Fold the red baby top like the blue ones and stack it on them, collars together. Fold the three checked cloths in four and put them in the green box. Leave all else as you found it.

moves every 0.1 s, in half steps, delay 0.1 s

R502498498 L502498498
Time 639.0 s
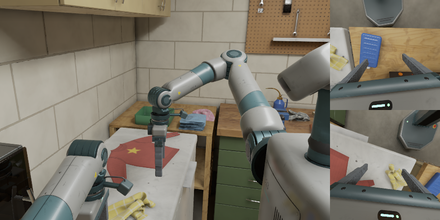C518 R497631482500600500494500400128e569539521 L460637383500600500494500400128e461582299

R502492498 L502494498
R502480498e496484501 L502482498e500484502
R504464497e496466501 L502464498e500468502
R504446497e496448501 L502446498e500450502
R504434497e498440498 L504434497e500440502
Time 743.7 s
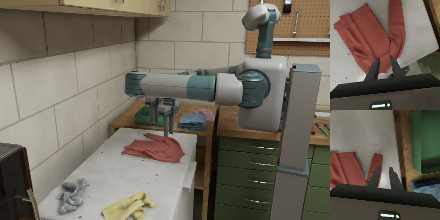C518 R484648646501600499554500584031e562582683 L508647597500600500562500578037e475559520

R472520476500498502500 L552514573502534500500
R478516477 L544512560502528500500
R483512480500498502500 L533508545502520500500
R492506485 L520504527500512500500
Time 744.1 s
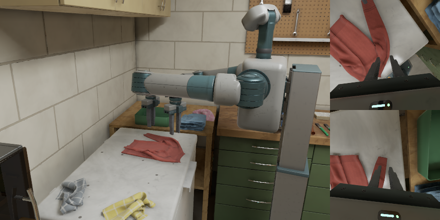C518 R480652643500600499553500585028e557584679 L516649609500600500576500565037e480561534

hold
hold
hold
R502498498
hold
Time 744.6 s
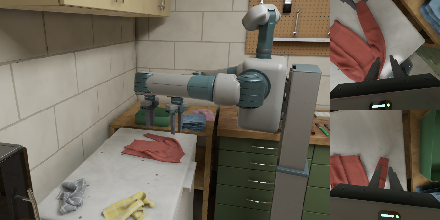C518 R479653641500600500552500585028e556585678 L518650612500600500579500562037e482562538

hold
hold
L501498496
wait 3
R499502496 L498504498502502500500
R495508495 L496512501502504500500
R491518493500498500500 L494524501500508500500
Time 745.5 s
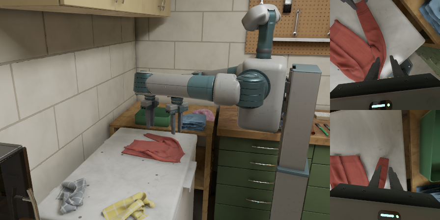C518 R479653641500600500552500585028e556585678 L518650612500600500579500561037e482562538

R489526494500496500500 L494534501500508502500
R493532493 L494542501500508502500
R495536497502496500500 L498548500500508502500
R499538496 L500546500
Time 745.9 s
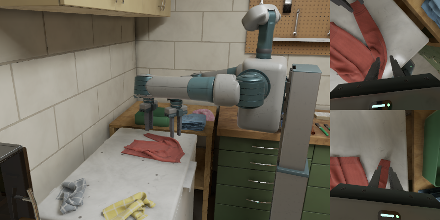C518 R477658641500600499551500586028e555587676 L516656612500600500582500558037e482565538

R500536498 L502542500
R502530498 L500536498
R500522498 L502526498
L500514498
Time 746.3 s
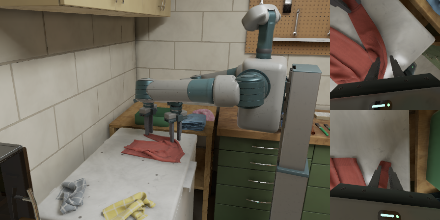C518 R477664641501600500550500586028e555590674 L516664613499600500583500556037e483570539

R501504496 L502506498
hold
hold
hold
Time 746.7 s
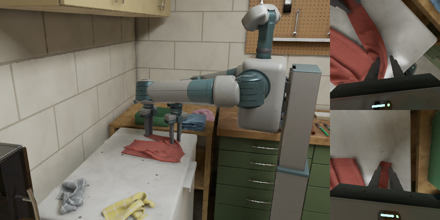C518 R477665641500600500550500587028e555591674 L517665613499600500583501556037e483572539

R502498500
R505500507
R508500513 L502502498
R508502511 L502504498
R505504505 L502504498
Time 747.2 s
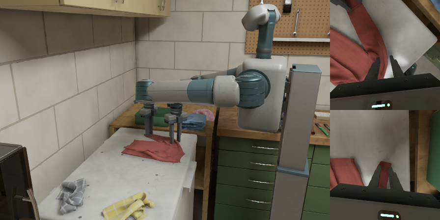C518 R477666642500600500550500587028e555591675 L516665613499600500583500556037e483572539

R502506500 L500504498
R502506500 L499504496
R502506498 L499504496
R502506498500500500493 L502504498500500500490
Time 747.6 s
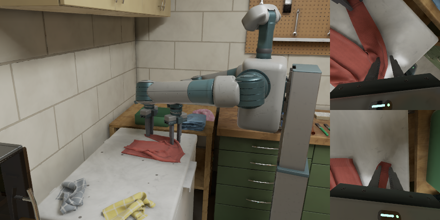C518 R478666643500600500550500587028e556591675 L516666613499600500583500556036e483572539

L502504498
R502504500500500500500
hold
R502504500500500500493 L502504498502500498491
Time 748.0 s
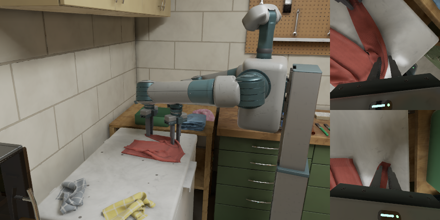C518 R478666643500600500550500587021e556591675 L516666613499600500583501556027e483573539

hold
R502504498500500500495 L502504498502500498491
L502502498
R502504498500500500495 L502502500500500500495
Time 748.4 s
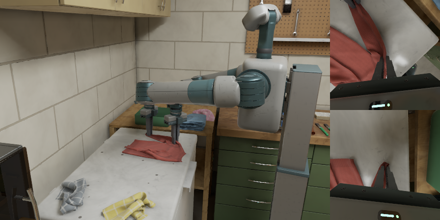C518 R478666643500600500550500587008e556592675 L516666613500600501583500556009e483573539

L502504500500500500495
R502502500
hold
R502504500 L502502498
L502502498500500500490
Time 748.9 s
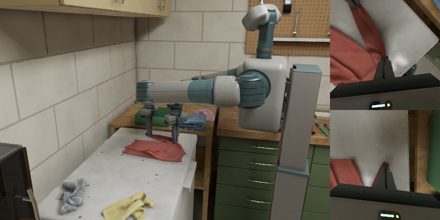C518 R478666643500600500550500587004e556592675 L516666613499600500583500556003e483573539

L502504498
hold
hold
R502502500
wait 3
R502502498 L502502498
R501496496502500500500 L502496498502498498500
R499486494504500497500 L501488496504496497500
R496474488506498497500 L501476494506492497500
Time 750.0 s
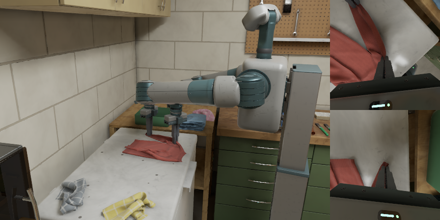C518 R478666643500600500550500587004e556591675 L516666613499600500583500556003e483573539

R493460483508498497500 L500464490506490497500
R492452475510498496500 L500456488506486497500
R489450471510498496500 L498454484505484495500
R489456469509498494500 L495458483507484495500
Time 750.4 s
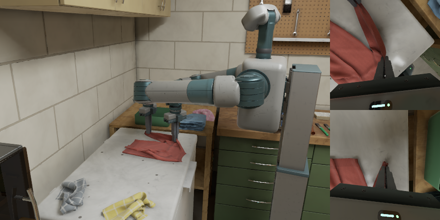C518 R476661641501600503549496587004e553588674 L516662612501600503579497561003e481570535

R487462468509496494500 L493462481507482495500
R484468464509496494500 L492466477507480495500
R483472458510494496500 L492470473507478493500
R481472454508494497500 L491470469507478493500
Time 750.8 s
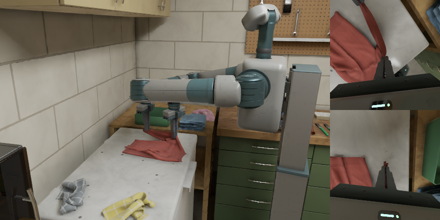C518 R474655635505600509547490588004e547584669 L515655609503600508572492568003e478568529

R480474450508494497500 L488472465507476493500
R478476449508494497500 L486474464507476493500
R478480449508494497500 L486478464507476493500
R477484447508494497500 L486482462507478493500
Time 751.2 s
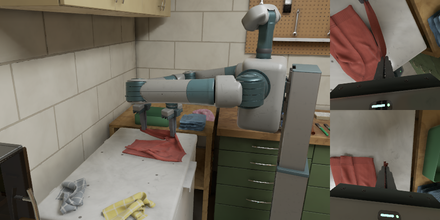C518 R470651628506599513544485588004e540581661 L513650604506599513562487577003e475566519

R477486447508494497500 L486484460507478493500e488500437
R477488447510494496500 L484490460507478493500e490502437
R478492449510494496500 L486492462507478493500e492506436
R480500450509494494500 L486500464509478493500e494514434
